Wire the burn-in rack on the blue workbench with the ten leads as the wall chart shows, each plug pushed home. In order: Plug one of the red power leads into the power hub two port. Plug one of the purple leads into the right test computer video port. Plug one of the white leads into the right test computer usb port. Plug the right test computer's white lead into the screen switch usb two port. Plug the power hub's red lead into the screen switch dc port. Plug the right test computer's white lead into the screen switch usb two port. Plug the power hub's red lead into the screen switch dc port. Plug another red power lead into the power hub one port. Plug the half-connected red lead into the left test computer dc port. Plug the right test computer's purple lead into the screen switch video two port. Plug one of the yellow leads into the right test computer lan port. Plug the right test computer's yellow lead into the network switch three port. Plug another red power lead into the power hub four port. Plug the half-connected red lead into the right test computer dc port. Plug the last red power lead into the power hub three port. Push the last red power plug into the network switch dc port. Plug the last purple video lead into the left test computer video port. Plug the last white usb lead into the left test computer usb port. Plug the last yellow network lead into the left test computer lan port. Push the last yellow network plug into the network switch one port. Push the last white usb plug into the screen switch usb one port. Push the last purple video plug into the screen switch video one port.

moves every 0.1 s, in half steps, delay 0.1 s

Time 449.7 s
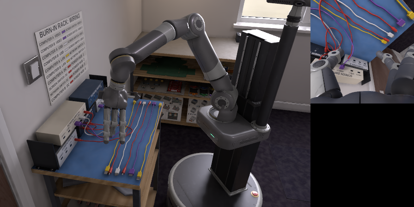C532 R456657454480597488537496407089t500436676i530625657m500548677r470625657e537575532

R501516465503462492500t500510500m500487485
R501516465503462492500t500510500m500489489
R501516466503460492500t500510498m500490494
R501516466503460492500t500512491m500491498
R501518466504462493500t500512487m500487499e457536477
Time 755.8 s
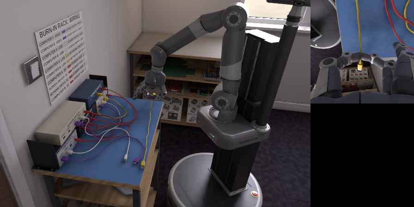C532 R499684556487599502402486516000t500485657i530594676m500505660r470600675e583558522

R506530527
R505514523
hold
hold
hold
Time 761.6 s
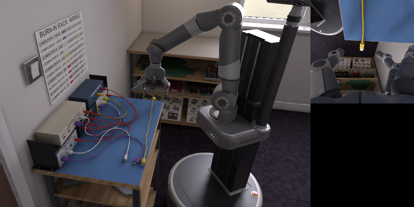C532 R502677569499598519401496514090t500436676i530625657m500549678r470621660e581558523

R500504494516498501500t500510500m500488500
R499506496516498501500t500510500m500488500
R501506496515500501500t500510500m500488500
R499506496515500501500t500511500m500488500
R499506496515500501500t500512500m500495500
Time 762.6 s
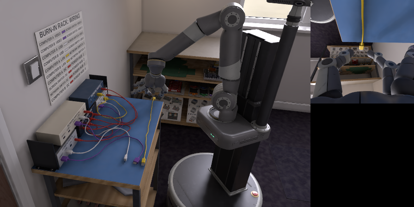C532 R502680567497590544401491513034t500467676i530625657m500524678r470621660e581558521

R501502498506500500500t500513496i500496503m500478492r500500499
R501502498506500500500t500504499i500500499m500496499r500504496
R501502498t500512497i500497503m500491497r500502498
R501502498502500501500t500499501i500503498m500513504r500509492
R500500500502500501500
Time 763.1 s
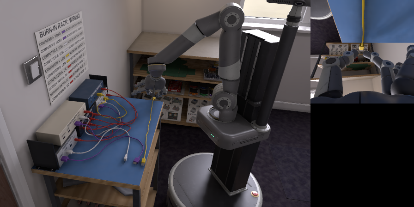C532 R502680566497588548401490512010t500479674i530622659m500511675r470618663e581558521

Rr500505496
Rr500502498
hold
Rt500499501
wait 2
R499514497506496500500
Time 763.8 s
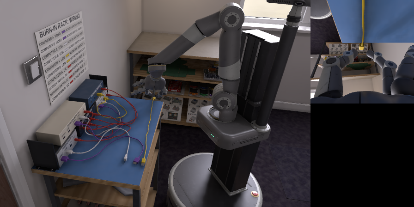C532 R502680566497587549401490512025t500475676i530625657m500523678r470625657e580558521

R497528495513494500500
R499532496515494499500
R499528496513494500500
R499516497
hold
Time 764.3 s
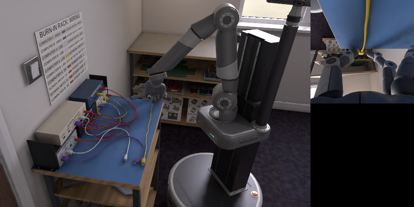C532 R502687566495582557401489506025t500475676i530625657m500523678r470625657e574559521

R501500498500500500500
hold
hold
Rt500505500m500497501
Rm500496500
Rt500506500m500495500
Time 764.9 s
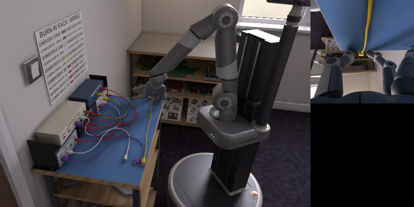C532 R502687566495582557401489506021t500477676i530625657m500521678r470625657e574559521

Rt500506500m500494500
Rt500506500m500495500
Rt500507500m500494500
Rt500502499m500498499
Rt500515493i500498502m500478490r500497503
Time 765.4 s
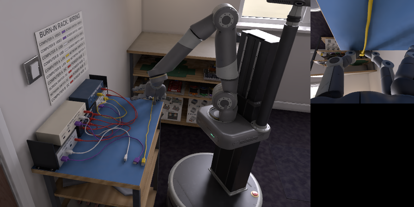C532 R502687566495582557401489506012t500481677i530625657m500517679r470625657e574559521

Rt500528485i500494505m500459476r500493506
Rt500537477i500491508m500449463r500493506
R498500499t500536479i500492507r500492506
Ri500492506m500449464r500492506
Ri500492506r500492506
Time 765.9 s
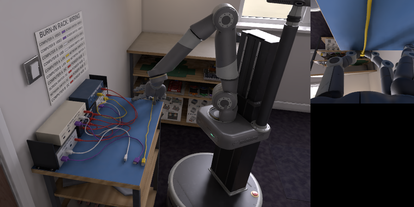C532 R502687566495582557401489506008t500484675i530616665m500514677r470615665e574559521

Ri500493505r500492505
Rr500492505
Ri500507495r500509493
Ri500515487r500519485
hold
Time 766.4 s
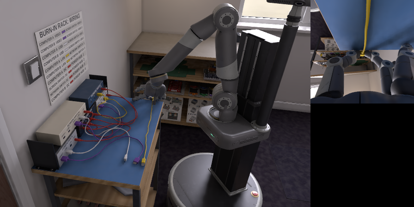C532 R502687566494582557401488506008t500484675i530619662m500514677r470620661e574559521

Ri500513488
Ri500504496
Ri500501500
Ri500499501
hold
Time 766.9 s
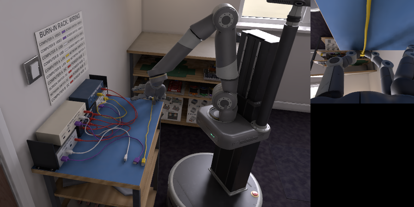C532 R502687566495582557401489506008t500484675i530623659m500514677r470626655e574559521

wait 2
R496478499496496499500
R491454497492490497500
R485438493489484496500
R477436488489478494500
R459448476491466495500
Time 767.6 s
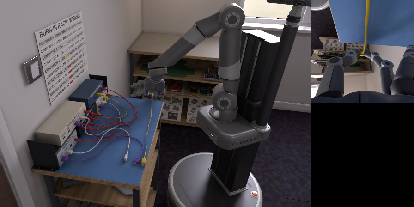C532 R499677564491585551400492497008t500484675i530622659m500514677r470626655e584558519

R446464465492456497500
R442476460494450498500
R441480455494448498500
R443482449496448499500
R446488446496448499500
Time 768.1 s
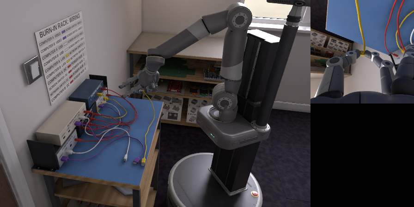C532 R484668553474589539411494455008t500484675i530622659m500514677r470626655e587558519

R454494441498448499500
R458498436500448500500
R463502429502448501500
R467506428503448503500
R470508425503448503500
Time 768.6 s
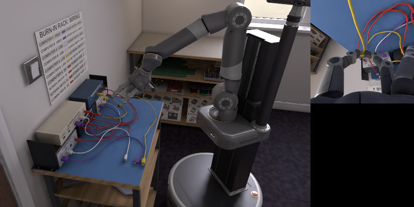C532 R471667535460589523443495418008t500484675i530622659m500514677r470626655e586558519

R471508421501450503500
R472508419501456504500
R474508420503464505500
R478506419503470505500
R482506416502474507500
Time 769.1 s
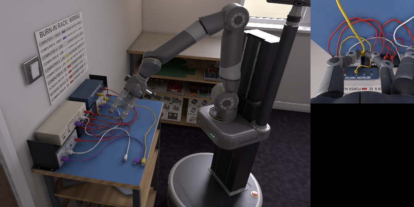C532 R464669513451587507481497402008t500484675i530622659m500514677r470626655e581558518

R482504414501480509500
R483504417501484509500
R486504415502484507500
R486502415501486509500
R485502417499488508500
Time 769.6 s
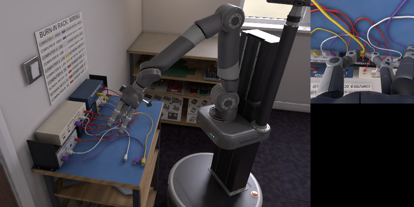C532 R459670490444583500499499400008t500484675i530622659m500514677r470626655e576559515

R485504419499490508500
R486504422499494508500
R488504422497496508500e468508487
R487504426495500509500
R487504432495502509500
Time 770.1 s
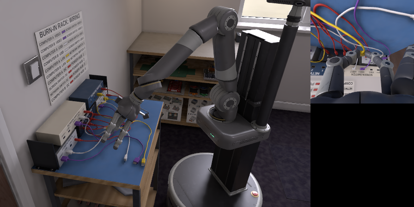C532 R455671467439579496505499400008t500484675i530622659m500514677r470626655e567561511

R488504429496502507500
R487506432496506507500
R478508440495506509500
R470510450497506509500
R461516472497508508500
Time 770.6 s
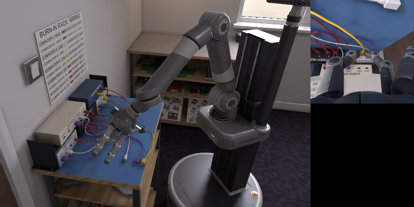C532 R449672449433574496501495400008t500484675i530622659m500514677r470626655e557565503

R451518494498506506500
R449518508499506504500
R451518513501504504500
R454516512501502504500
R458514511
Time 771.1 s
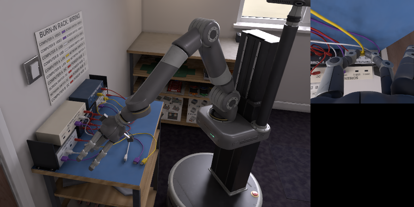C532 R436678449430571499495494400008t500484675i530622659m500514677r470626655e547570498

R463512511
R468510508
R481504506
R495502503
hold
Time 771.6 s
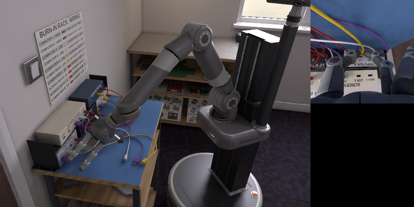C532 R428680451429571499495494400008t500484675i530622659m500514677r470626655e543573497

hold
hold
R488500498502502501500
R478502497503506503500
R475504498
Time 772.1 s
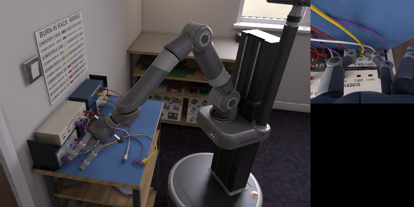C532 R426680451429570501494495400008t500484675i530622659m500514677r470626655e541574496

R478500501502502501500
R479498506
R480500504
R477500505
R471502505
